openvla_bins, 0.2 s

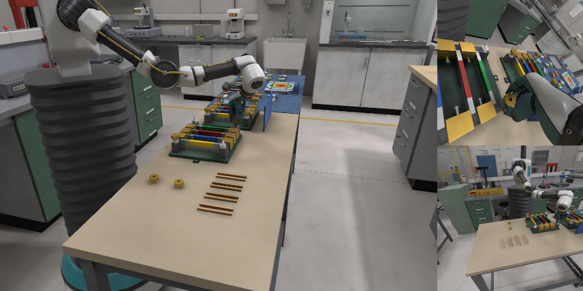R 72 -104 1258, 2 91 42, -41 -38 83, 24, tips 15 29 124, 22 67 126, 4 67 125, -12 62 121, -28 64 109. Base. Camera 1381, -1 -90 -43

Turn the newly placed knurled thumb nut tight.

127 127 127 129 183 153 23 128 125 130 128 129 129 128 128 128 128 128 128 128 128 128 128 128 128
